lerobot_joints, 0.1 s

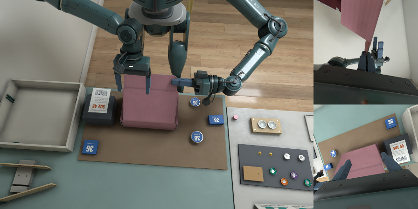R joints 117 22 -110 101 -89 70 83, 509 -53 240, 40 2 -92, -8 -100 -5, 90. L joints 57 55 -70 96 -15 53 44, 455 92 219, -2 -100 0, 78 -2 62, 2. Torso joints 383. Base. Camera 888 41 926, -43 -1 -90, -6 100 2
{"right_j1.pos": 117.5, "right_j2.pos": 22.4, "right_j3.pos": -110.0, "right_j4.pos": 100.6, "right_j5.pos": -89.3, "right_j6.pos": 70.2, "right_j7.pos": 82.6, "right_grip.pos": 81, "left_j1.pos": 57.0, "left_j2.pos": 54.7, "left_j3.pos": -70.4, "left_j4.pos": 95.6, "left_j5.pos": -14.7, "left_j6.pos": 53.0, "left_j7.pos": 44.2, "left_grip.pos": 2, "t1.pos": 382.9, "forward.pos": 0.0, "left.pos": 0.0, "turn_left.pos": 0.0}

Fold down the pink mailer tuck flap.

{"right_j1.pos": 110.6, "right_j2.pos": 16.2, "right_j3.pos": -110.0, "right_j4.pos": 85.9, "right_j5.pos": -86.2, "right_j6.pos": 69.8, "right_j7.pos": 73.3, "right_grip.pos": 81, "left_j1.pos": 56.0, "left_j2.pos": 54.7, "left_j3.pos": -69.5, "left_j4.pos": 96.0, "left_j5.pos": -15.6, "left_j6.pos": 52.8, "left_j7.pos": 40.4, "left_grip.pos": 0, "t1.pos": 382.7, "forward.pos": 0.0, "left.pos": 0.0, "turn_left.pos": 0.0}
